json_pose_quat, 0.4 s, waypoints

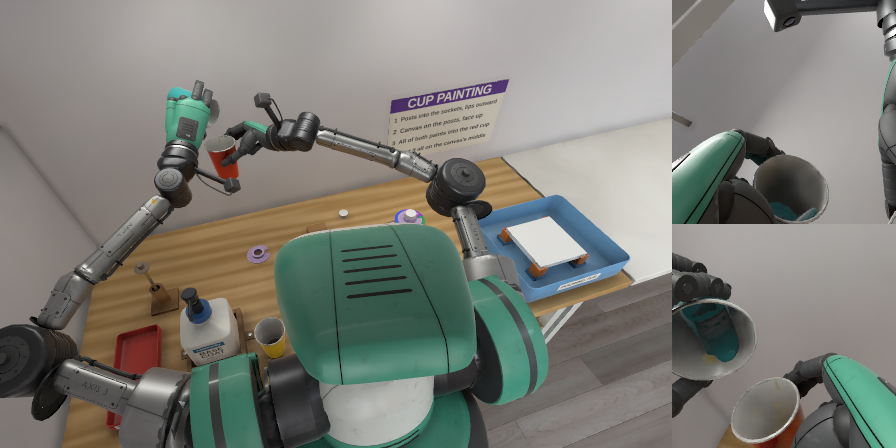R 627 156 362, 1 87 -50, 100 0 1, 53, tips 16 11 124, 24 81 126, 6 79 125, -10 43 55, -22 42 51. L 645 183 471, 97 -1 -23, -20 46 -87, 52, tips 15 -12 124, 24 -78 125, 6 -79 125, -10 -43 56, -22 -42 51. Base. Camera -125 97 848, 67 -18 -72, -29 -96 -3
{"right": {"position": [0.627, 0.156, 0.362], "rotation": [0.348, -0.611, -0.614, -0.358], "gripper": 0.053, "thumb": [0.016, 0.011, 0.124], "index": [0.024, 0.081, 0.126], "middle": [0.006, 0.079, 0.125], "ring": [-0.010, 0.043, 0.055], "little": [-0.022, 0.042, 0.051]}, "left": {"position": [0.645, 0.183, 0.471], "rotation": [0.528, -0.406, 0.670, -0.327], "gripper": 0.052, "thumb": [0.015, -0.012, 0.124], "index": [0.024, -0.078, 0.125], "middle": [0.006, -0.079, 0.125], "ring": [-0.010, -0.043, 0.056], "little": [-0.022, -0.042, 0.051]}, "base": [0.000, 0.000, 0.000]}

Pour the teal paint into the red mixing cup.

{"right": {"position": [0.628, 0.157, 0.361], "rotation": [0.345, -0.613, -0.614, -0.358], "gripper": 0.038, "thumb": [0.016, 0.020, 0.123], "index": [0.023, 0.076, 0.125], "middle": [0.006, 0.074, 0.125], "ring": [-0.011, 0.044, 0.055], "little": [-0.021, 0.042, 0.051]}, "left": {"position": [0.633, 0.172, 0.474], "rotation": [0.654, -0.294, 0.633, -0.292], "gripper": 0.038, "thumb": [0.015, -0.022, 0.123], "index": [0.024, -0.073, 0.125], "middle": [0.006, -0.073, 0.124], "ring": [-0.011, -0.043, 0.056], "little": [-0.021, -0.041, 0.051]}}
